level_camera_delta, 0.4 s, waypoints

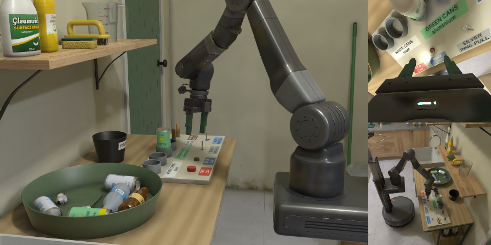R 39 408 1503, -9 99 -11, 63 14 77, 74. Base. Camera 538, 0 24 97, 100 1 0

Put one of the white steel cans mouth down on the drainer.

R418507376482476472500 B500500500
